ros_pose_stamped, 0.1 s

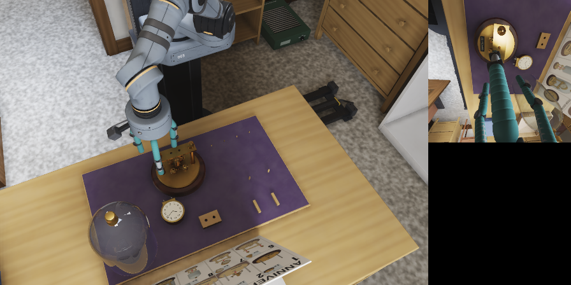R 497 -222 157, 1 0 -100, 68 73 0, 88. Base. Camera 1005 -293 975, -49 23 -84, 41 91 0
pose: {position: {x: 0.4970, y: -0.2221, z: 0.1571}, orientation: {x: 0.367, y: 0.930, z: -0.001, w: 0.004}}
gripper: {position: 0.0879}
base: {forward: 0.0000, left: 0.0000, turn_left: 0.000}

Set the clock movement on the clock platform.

pose: {position: {x: 0.5117, y: -0.2240, z: 0.1581}, orientation: {x: 0.293, y: 0.956, z: -0.001, w: 0.014}}
